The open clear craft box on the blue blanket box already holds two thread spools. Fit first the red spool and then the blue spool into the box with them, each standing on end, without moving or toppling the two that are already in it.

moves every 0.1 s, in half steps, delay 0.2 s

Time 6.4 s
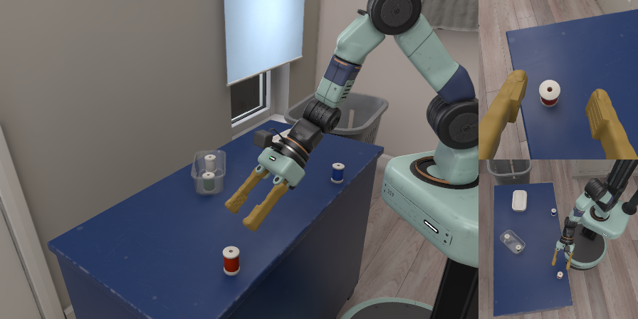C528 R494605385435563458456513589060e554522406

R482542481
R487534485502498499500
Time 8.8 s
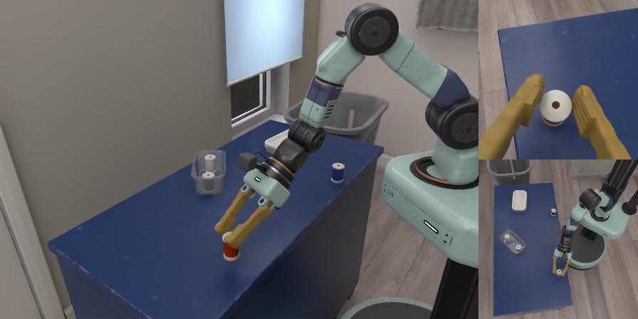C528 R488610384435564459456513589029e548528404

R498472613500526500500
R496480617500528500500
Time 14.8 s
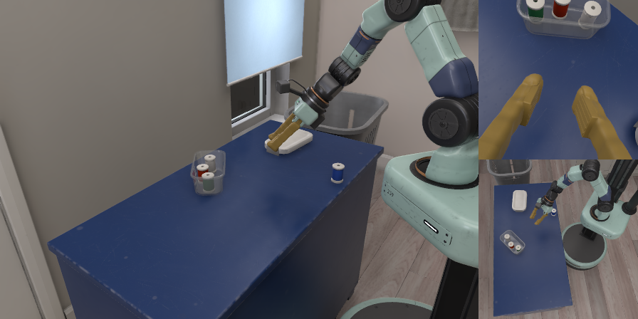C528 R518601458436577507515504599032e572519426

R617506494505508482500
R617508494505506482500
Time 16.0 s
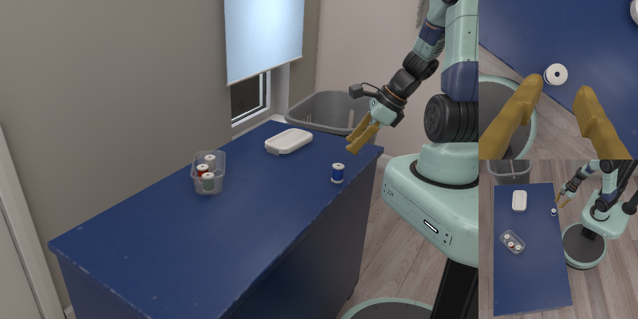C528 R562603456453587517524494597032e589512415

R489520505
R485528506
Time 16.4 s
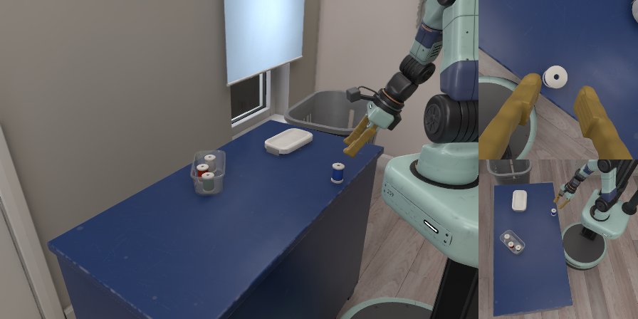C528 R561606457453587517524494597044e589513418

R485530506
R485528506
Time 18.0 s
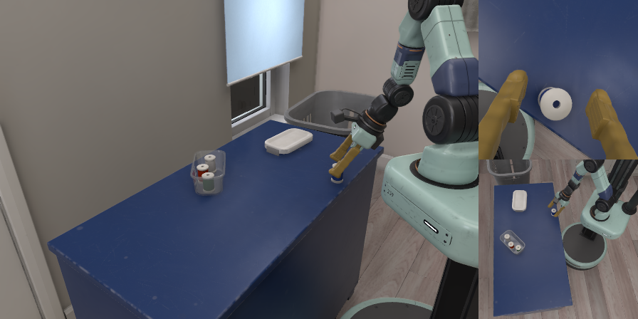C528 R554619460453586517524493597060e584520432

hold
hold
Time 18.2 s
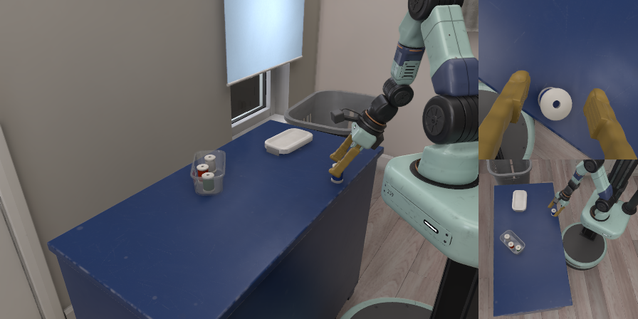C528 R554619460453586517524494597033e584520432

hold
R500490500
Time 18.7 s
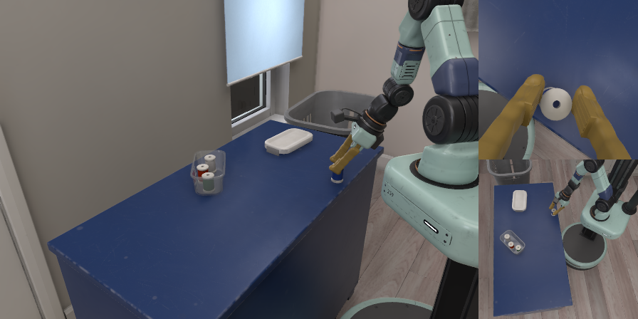C528 R554617460453587517524494597029e585519430

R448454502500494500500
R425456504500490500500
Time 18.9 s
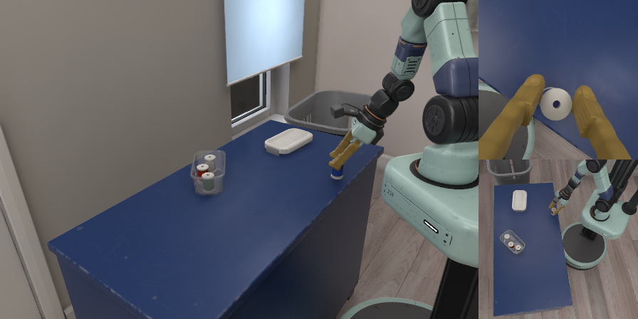C528 R553615459453587517523494597029e584517428

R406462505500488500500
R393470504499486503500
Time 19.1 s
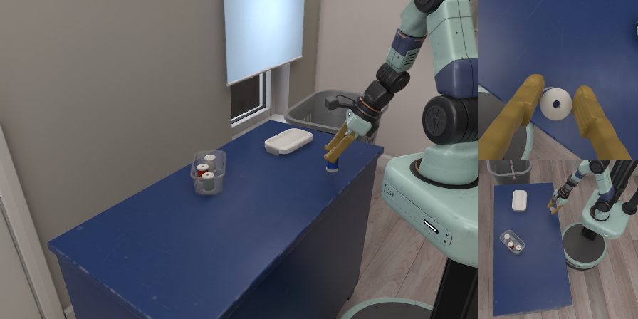C528 R547609460453587516520493598030e581515422

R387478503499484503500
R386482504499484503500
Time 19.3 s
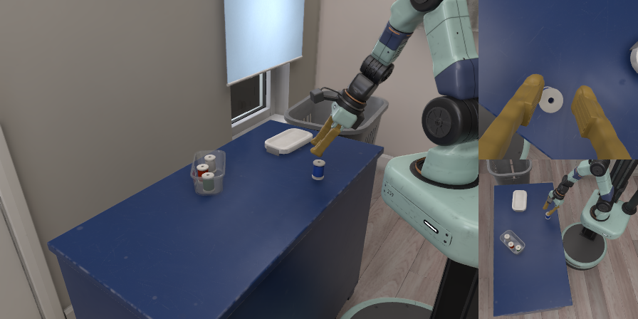C528 R536605460453587514516493599027e577515422

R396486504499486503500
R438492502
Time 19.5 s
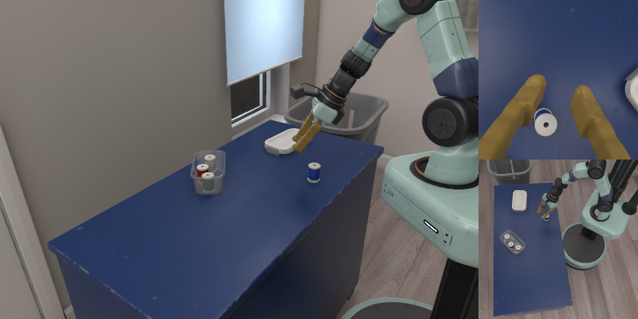C528 R525603460452587511510493599027e572518423

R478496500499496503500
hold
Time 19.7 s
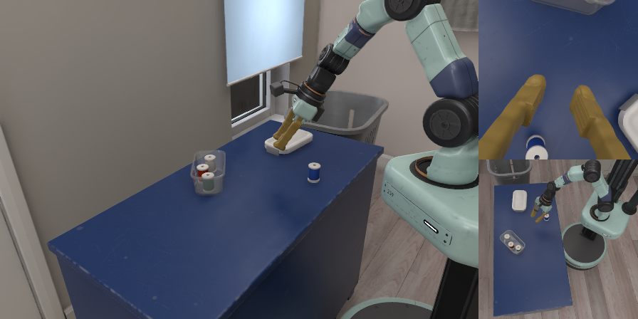C528 R516602461452587509506493600027e570519424

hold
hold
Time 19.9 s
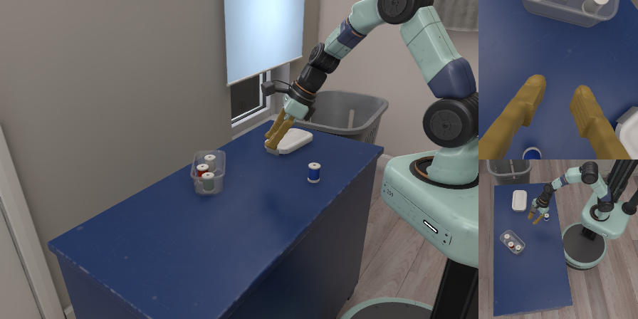C528 R514602461451587508505493600027e568520424

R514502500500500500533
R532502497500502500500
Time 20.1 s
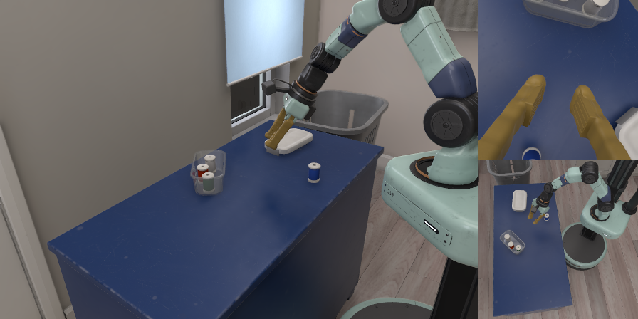C528 R514601461451587508504494600027e569520425

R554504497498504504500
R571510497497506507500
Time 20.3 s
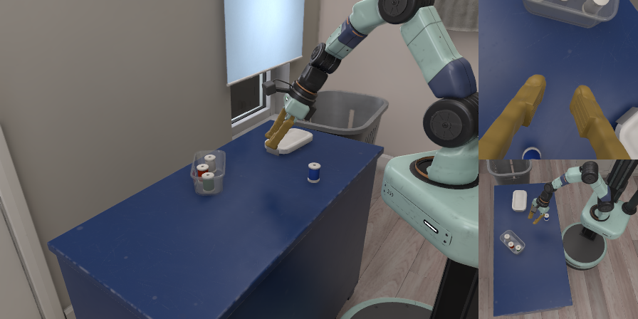C528 R516602461451587508504494600027e570519424

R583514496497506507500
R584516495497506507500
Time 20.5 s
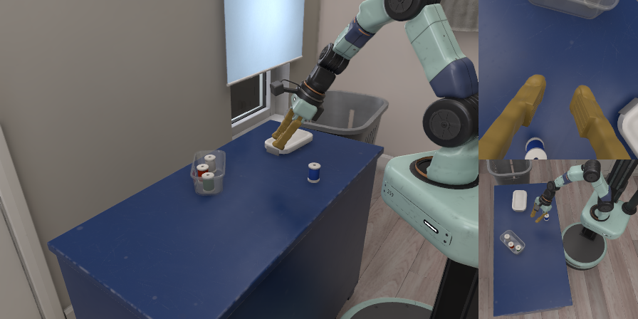C528 R522602460449586508506494600031e574517424

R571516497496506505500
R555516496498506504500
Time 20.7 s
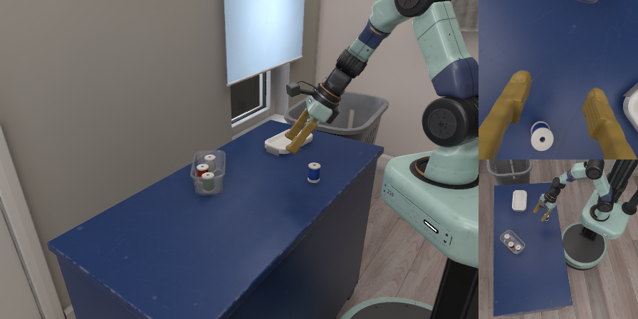C528 R528603460447585509508495600060e576517424

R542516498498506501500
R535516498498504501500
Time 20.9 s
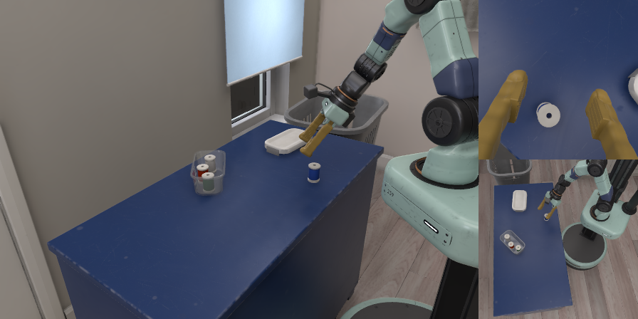C528 R536605460445583509511496599060e580516424

R524522500498502501500
R516528501498502501500
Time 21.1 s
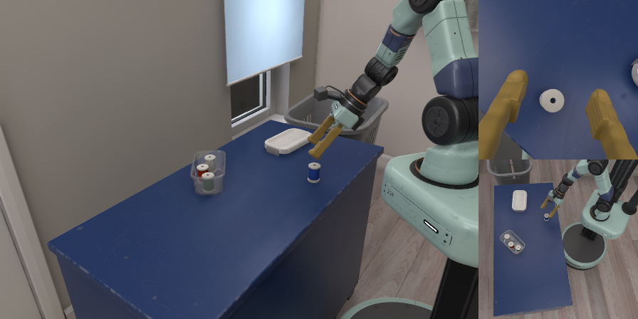C528 R541606459444582510513497599060e582516425

R501528502498502501500
R490528502
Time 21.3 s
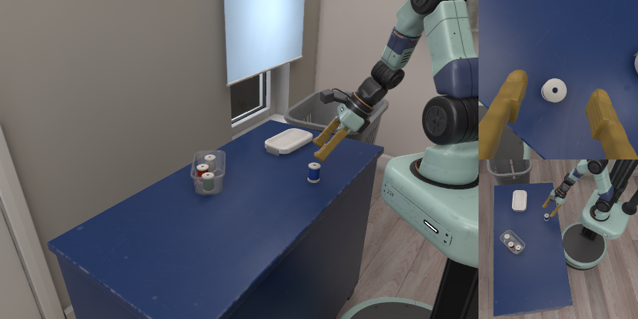C528 R544608459443582510514498599060e583517427

R485526503500502500500
R485524503
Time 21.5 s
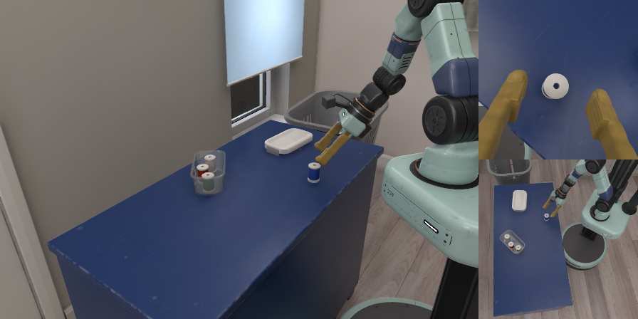C528 R544611460443582510514498599060e583519429

R487520502501502502500
R488518501
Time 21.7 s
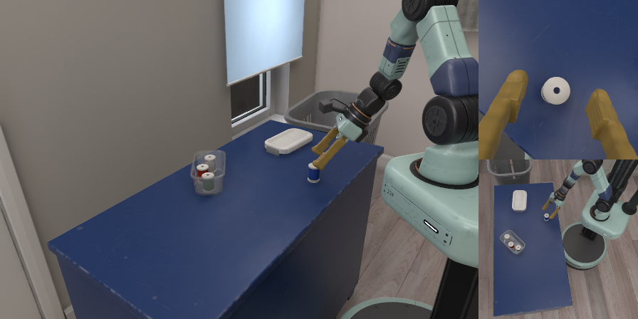C528 R543614460443582510515499599060e581520432

R491514501500500500500
R494510502
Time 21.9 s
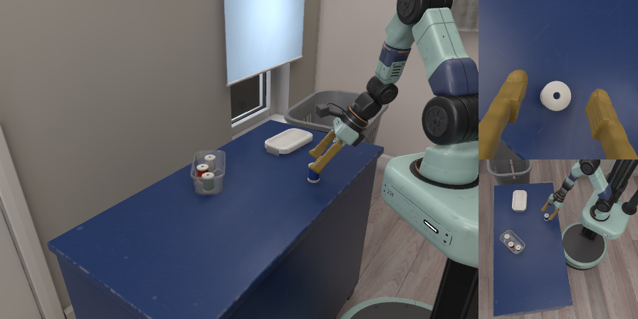C528 R541617460442581511516498599060e580523434

hold
R500502500
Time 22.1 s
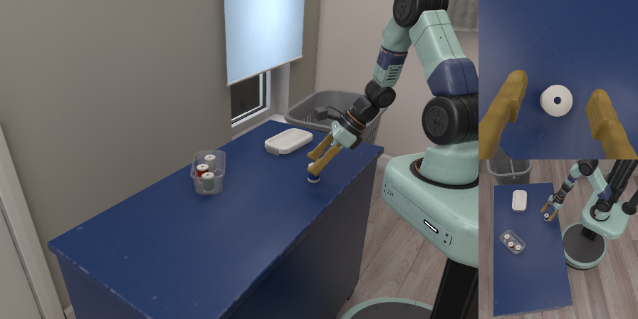C528 R540618460443581510516498599060e579524435

hold
hold
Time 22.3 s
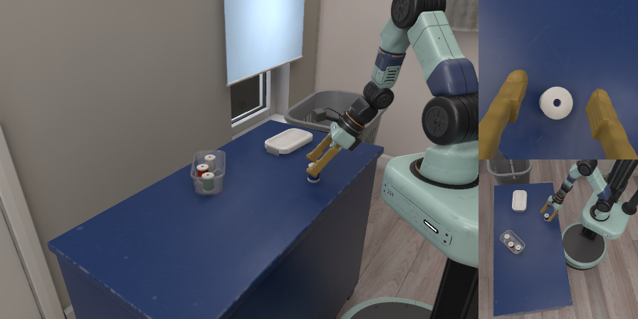C528 R540619460443581510515498599060e579524435

R500500500500500500467
hold
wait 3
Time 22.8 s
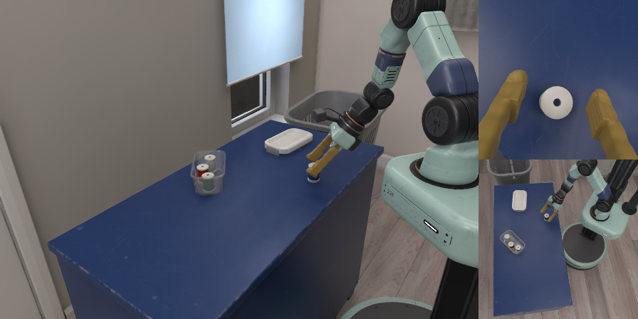C528 R540619460443581510515498599060e579524436

hold
hold
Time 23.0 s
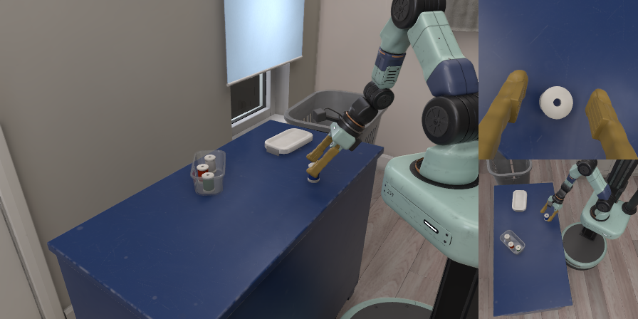C528 R540619460443581510515498599043e579524436

hold
hold
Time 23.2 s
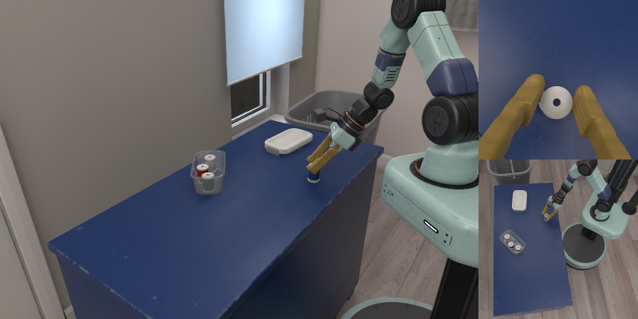C528 R540619460443581510515498599029e579524436

hold
R498486501
R496472501
R481456501500498500500
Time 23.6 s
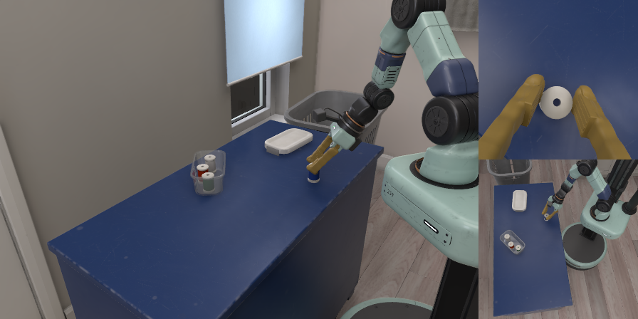C528 R540618461443581510516498599029e579523435

R463448499
R435448501500494500500
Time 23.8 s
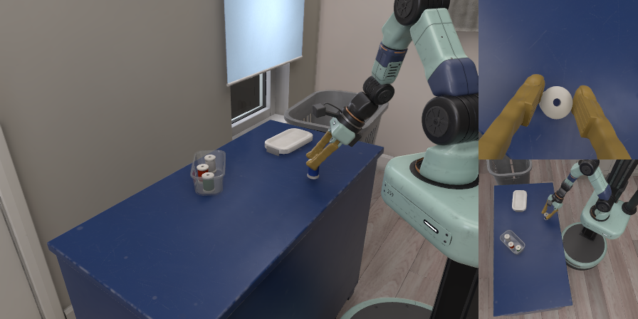C528 R538613460443581510515498599029e579521432

R412454503501492502500
R397464506499490503500
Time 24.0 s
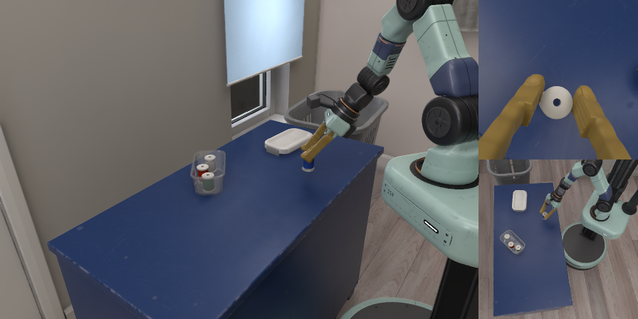C528 R532608460443582509513498599029e577518428

R391474505499490503500
R391482505498490501500
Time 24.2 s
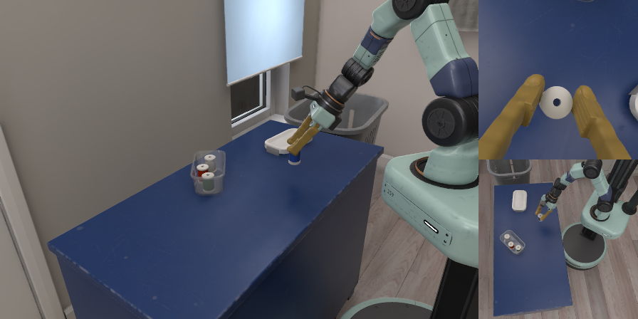C528 R522604461443582507510498599029e573519426

R389486504499490503500
R389490504499492503500
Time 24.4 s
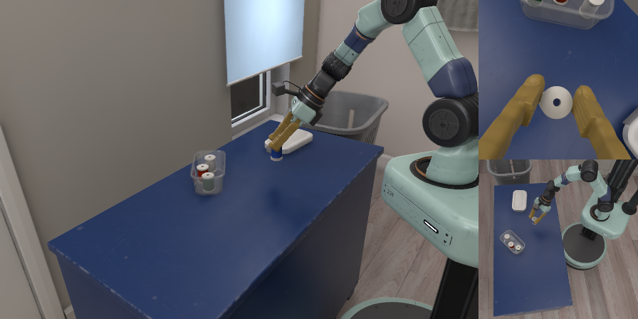C528 R510602461443582505506498600029e568522427

R390494503499492503500
R402496502499492503500
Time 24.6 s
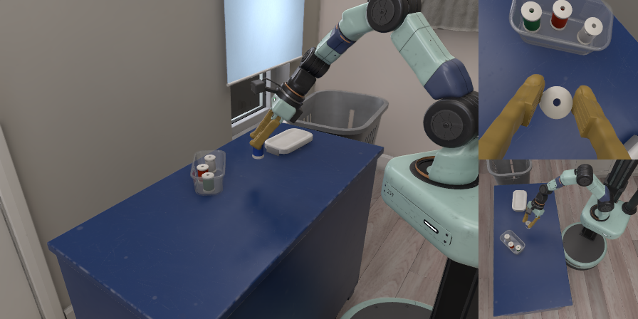C528 R499601462442582503503499600029e562526428

R417498504
R445500504
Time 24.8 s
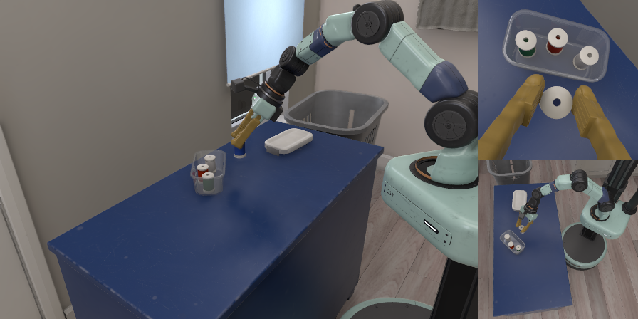C528 R488601462442582501500499600029e556532430

R467502501501498502500
R484500501
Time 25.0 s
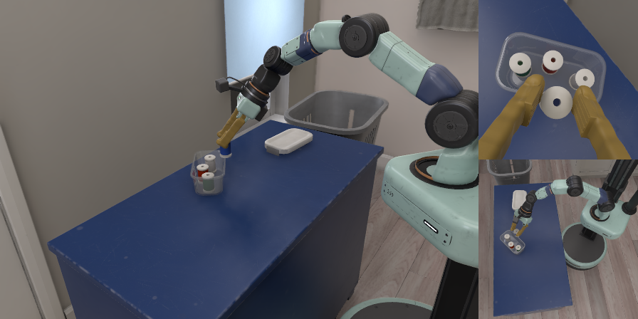C528 R482601462442582501499499600029e553536430

hold
hold
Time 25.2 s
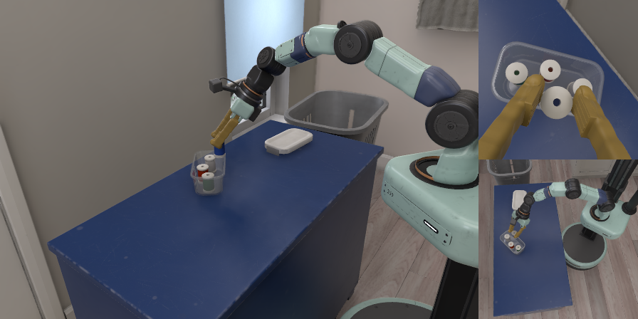C528 R480601462442582501498498600029e552538431

hold
R493504497
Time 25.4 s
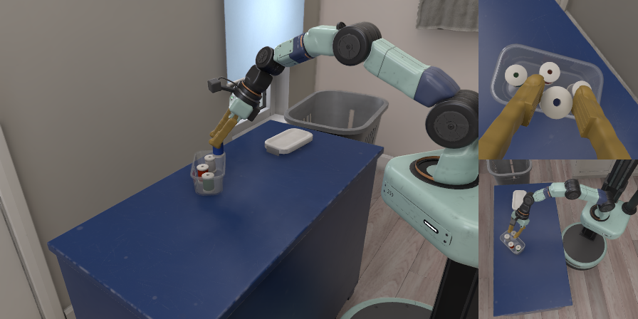C528 R480601462442581501498498600029e552538431

R485508496
R487516495
